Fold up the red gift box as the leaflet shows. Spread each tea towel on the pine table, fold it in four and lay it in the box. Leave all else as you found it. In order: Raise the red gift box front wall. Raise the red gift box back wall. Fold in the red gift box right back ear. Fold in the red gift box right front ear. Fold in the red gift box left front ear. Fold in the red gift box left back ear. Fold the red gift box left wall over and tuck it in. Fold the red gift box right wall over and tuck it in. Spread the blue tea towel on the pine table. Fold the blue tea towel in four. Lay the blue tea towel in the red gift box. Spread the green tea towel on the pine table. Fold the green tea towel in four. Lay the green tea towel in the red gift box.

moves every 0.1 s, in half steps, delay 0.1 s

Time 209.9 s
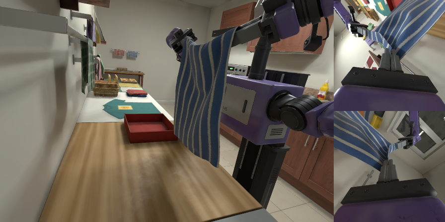C517 R520486407519513403572431505002e530493541 L535486362436540565462558427006e632521318

hold
hold
hold
hold
hold
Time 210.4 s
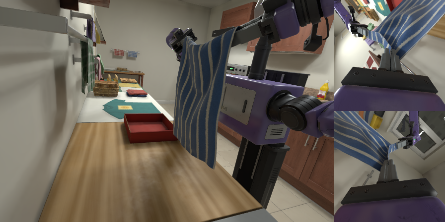C517 R520486407519513403572431505002e530493541 L535486362436540565462558427006e631521318

hold
hold
hold
hold
hold
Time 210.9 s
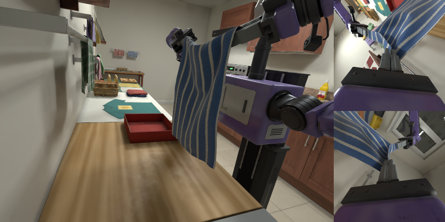C517 R520486407519513403572431505002e530493541 L535486362436540565462558427006e631521318

hold
hold
hold
hold
hold
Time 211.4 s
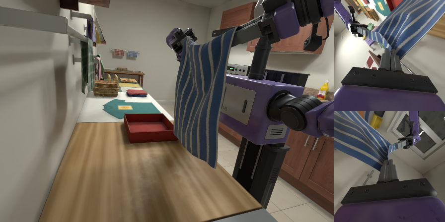C517 R520486407519513403572431505002e530493541 L535486362436540565462558427006e631521318

hold
hold
hold
hold
hold
hold
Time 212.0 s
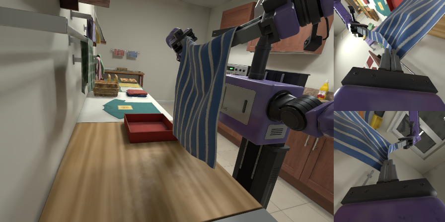C517 R520486407519513403572431505002e530493541 L535486362436540565462558427006e631521318

hold
R490502496501500498500 L490502496501500498500
R478504494501502498500 L477504491
R462508486504504498500 L463508484499498497500
R448512482506504499500 L450510478499498497500
R436514477508506498500 L437512473500498496500
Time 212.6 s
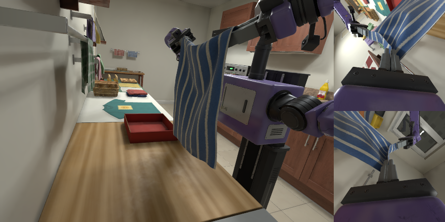C517 R516487406518514403571430503002e528492538 L531487360436541565463558427006e629518318

R427516474508508498500 L427514469500498496500
R424518472508508498500 L423516469500498496500
R419518471508508498500 L421518468500496496500
R419518471508508498500 L420520470
R419518471510510499500 L420520470500496496500
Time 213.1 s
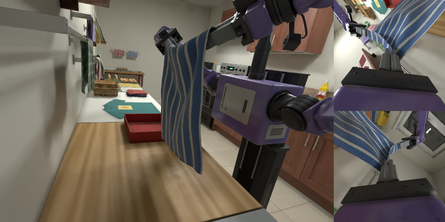C517 R501490400514519403570429496002e525491529 L517490354437543565466559427006e621511319

R421520472510510499500 L420520470
R421520472510510499500 L421520472500498496500
R421520472511510497500 L419520471499496494500e433476513
R418522473512510496500 L418520473497496493500
R416522472514510497500 L416520472498496492500
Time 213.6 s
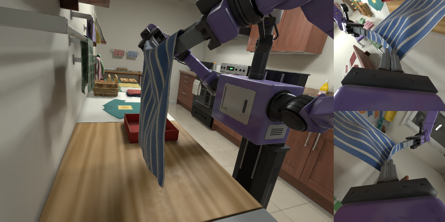C517 R484494394508527404569429486002e521490518 L500494348438546564469561427006e608505321

R415522471514512497500 L414520473498494492500
R414522473515512498500 L414520473498494492500
R415522474515512498500 L415522474496494491500
R419524476517512496500 L420524474496494491500
R423526476515512495500 L421528475496494491500
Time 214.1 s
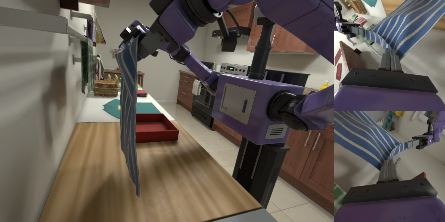C517 R467499389503536407566429474002e519492502 L483498342439551561475561425006e590501328

R428534476514512497500 L428534476498494492500
R434542478515512498500 L433542480498494492500
R449552483514510497500 L448552485498496492500
R473558490513510494500 L470560491497496489500
R510560504511506493500 L511560502498496487500
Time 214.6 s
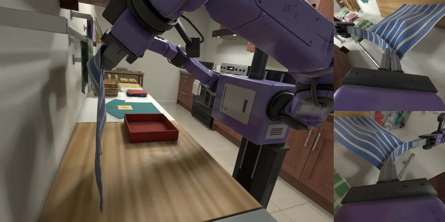C517 R453507384497546411562431462002e518499486 L469507338441555559481562423006e575503336

R544556516511504490500 L545556514499496486500
R565554524510504487500 L567554520502498485500e584508444
R574554525508502486500 L572556524502500485500e578514449
R570560524508502486500 L568558523502500485500
R564564523508500486500 L562562522502500485500
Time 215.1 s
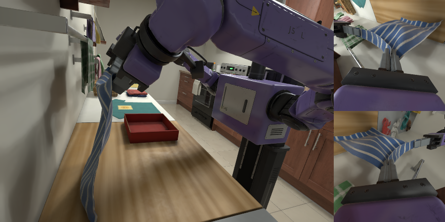C517 R463519387498552414555429456002e519492498 L478519341445561558489563423006e589505327

R561564523510500487500 L562562522502500485500
R559560522509502489500 L560560521503500488500
R544542516 L544542516502500489500
R525524509503500495500
R508508502 L510508504
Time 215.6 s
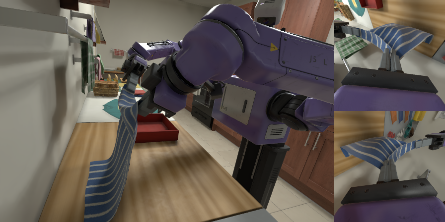C517 R474531391501556417549428451002e521489505 L489530345450564558495565424006e599507322

hold
hold
hold
hold
hold
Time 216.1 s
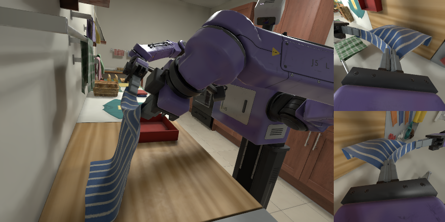C517 R474531391502557418549428452002e520489505 L490531345451565558496565424006e599507322

R498498499
hold
hold
hold
hold
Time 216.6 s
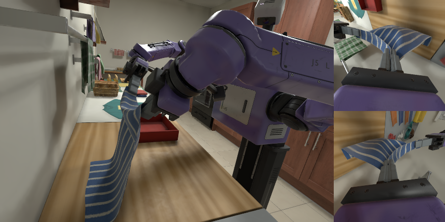C517 R474531391502556418549428452002e520489505 L490531345451565558496565424006e599507322

hold
hold
hold
hold
hold
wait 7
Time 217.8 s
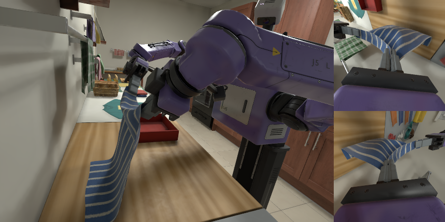C517 R474531391502556418549427452002e520489505 L490531345451565558496565424006e599507322

hold
hold
hold
hold
hold
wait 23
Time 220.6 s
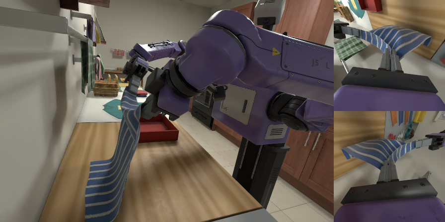C517 R474531391502556418549428452002e520489505 L490531345451565558496565424006e599507322

hold
hold
R521518508502502497500 L519518507502500497500
R541538514504502493500 L539538512502500492500
R558554520506502490500 L557554519505500489500
R565558521509500489500 L563558520505500489500
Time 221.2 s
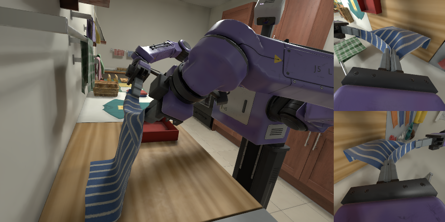C517 R479536393503558418546427450002e521488507 L495536346453566559498566425006e604509320

R565560521510500487500 L565558521506502487500
R564560523510500487500 L565560521504502486500
R565562521508500486500 L565560521504502486500
R565558521507502488500 L565560521504500486500
R566560522507502488500 L565560521504500486500
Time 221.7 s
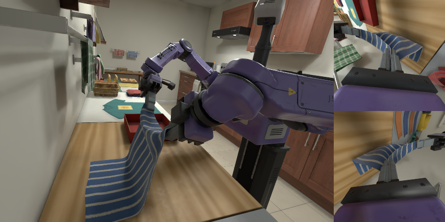C517 R492548397508562422540426445002e523487511 L508548351459568561504568427006e614515317

R565558524507502488500 L565560521504500486500
R564558523509500489500 L564560523504502486500
R564558523509500489500 L564560523504502486500
R565560521509500489500 L564558523504500486500
R565560521507500488500 L565558521503500488500
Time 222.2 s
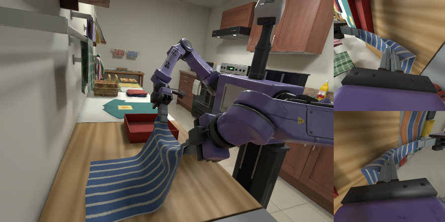C517 R505560401512566425534427441002e524486513 L521560355466569563510570429006e624523316

R566558522507500488500 L565558521505500489500
R566558522507500488500 L565558521505502489500
R564558523509500489500 L565558521505502489500
R565558521509500489500 L565558521503500488500
R565558521509500489500 L565558521503500488500
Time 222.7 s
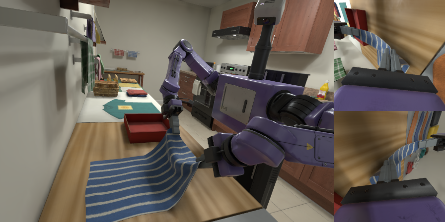C517 R519572406517568429528428437002e523487513 L534572359471570565515571431006e634534317

R565556521509500489500 L564556523503500488500
R560552521508500491500 L558552520503500488500
R552544518505502491500 L552546518504500490500e533526515
R540536515504502493500 L541536514502500492500
R530526512503500495500 L531528510501502494500
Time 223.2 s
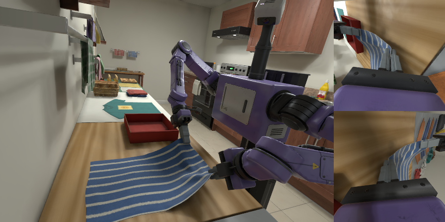C517 R530583409521570432523429433002e521490511 L546583363476570567521571433006e642541320

R517516506
R510508504 L510506504
L503502502501500498500
hold
hold
hold
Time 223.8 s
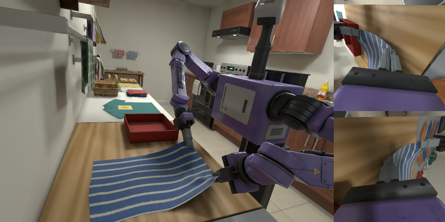C517 R533585410522571433523429433002e520490510 L548585364478571567522571433006e644542321

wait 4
R507512504 L506514501
R515526507 L515526502
R520538510 L521538504
R521540511500502500500 L523540505
R518534509 L520534505
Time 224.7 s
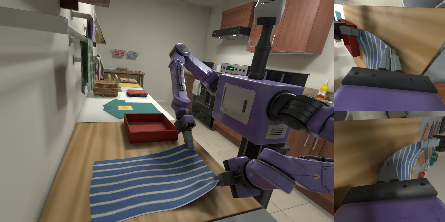C517 R535590411522571433522429433002e518494510 L551590365478570568522571433006e646544322

R516526508 L517526503
R513518506 L515518502
R510514506 L513514501
R507510504 L508510502
hold
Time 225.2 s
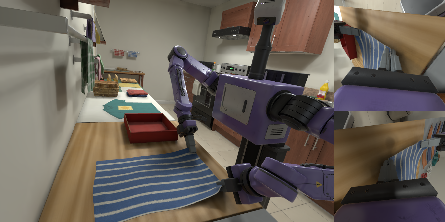C517 R538594413522571433522429433002e516497509 L554594365478570567522571433006e649545324

R502502501 L502502501
hold
hold
hold
R501498503500500500510 L500498500500500500510
R500496504500500500512 L499496497500500500508
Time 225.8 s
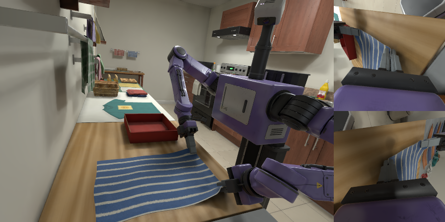C517 R538594413522571433522429433012e516497509 L554594365478570567522571433017e649545324

R500494504 L500494496
R498492503 L501494494500500500503
R496492510 L506494487
R495492516500500500504 L507494476
R495492520 L510494469500500500503
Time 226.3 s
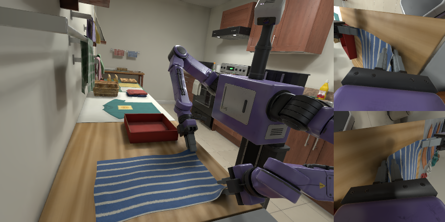C517 R538593414522571433522429433018e517496511 L555593363478570567522571433017e650546325

R494490522 L510492464500500500505
R493484524 L514488462
R493478524500500500504 L514484459
R491472525 L515480457
R493472524 L514480459
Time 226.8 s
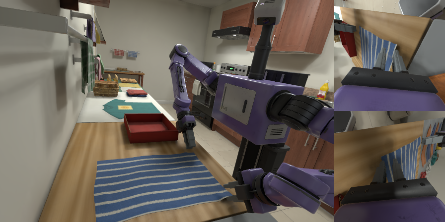C517 R536589419522571433522429433022e519493517 L557590355478570567522571433022e653547326

R494480517 L511486471
hold
hold
hold
hold
L500500500
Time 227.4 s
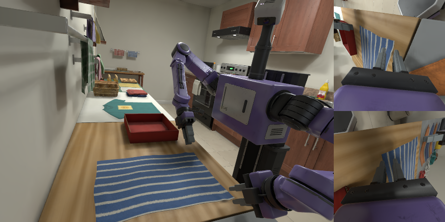C517 R535587421522571433522429433022e521491520 L558589351478570567522571433022e654547327

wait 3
R499500502
hold
hold
R495496497502494504500 L496494500496506502503
R491492495504486505503 L490490496493512503500
R486488492506480509500 L484486495490518505500
R483488490505478510500 L480486495489522507500
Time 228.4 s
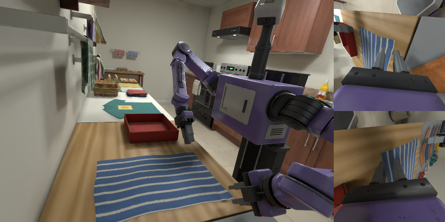C517 R534586421524572435528431433025e522489518 L557588351480572566517569430025e651546325

R480486487506476513500 L477486495487524506500
R478486486508472514500 L474486496486526508500
R474486484507470516500 L470488496484528507503
R473490483508468517503 L467488496483532508500
R470492484508466517500 L465488495483534508500
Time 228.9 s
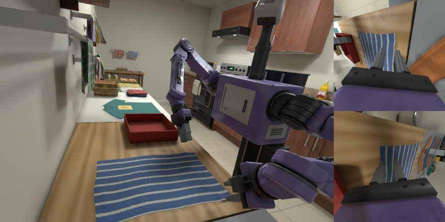C517 R530583418528578444547438437028e524486512 L552585350489578562500562422028e642539320

R467492485510464518500 L464490497482534510500
R464492482510464518500 L462490497480534509500
R462494481509462520500 L459492498479536511500
R460496480509462520500e495508459 L457494497479538511500
R460498480511460521503e494510456 L454496498479538511503
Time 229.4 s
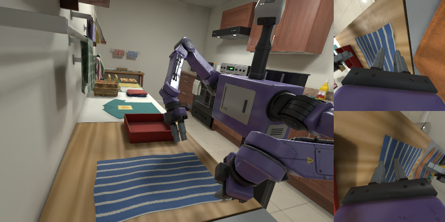C517 R522582414530585457570450449028e524485503 L544583349498585552475550417028e628530316

R458498481511460521500 L454496498479538511500
R458500481511460521500 L453496499479538511500
R458502481510460522500 L454498498479540511500
R458504481510460522500 L454502498478540512500
R456506480510460522500 L453504497478540512500
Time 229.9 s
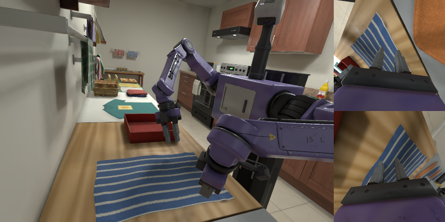C517 R514582410527592472588465469031e523488493 L534583349505592539449535422031e614521316

R456506480511460521503 L452504498478538512503
R456508480511460521500 L453506499479538511500
R457510483511462521500 L453506499479538511500
R458512484509462520500 L456508499479536511500
R460514485509464520500 L456510499479536511500
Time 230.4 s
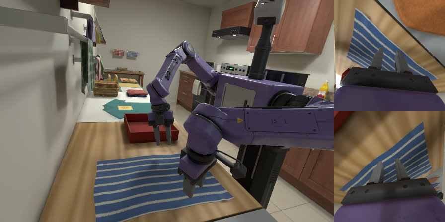C517 R505584406519597486598480493034e523492483 L525584348506597523427520435034e603516319

R463514484509464520500 L459512498480534509500
R465516485507466519503 L461514499482532510500
R466518486507468519500 L463516499483530508503
R470520488507470516500 L466518498485530509500
R473522490507472516500 L472520497486528508500
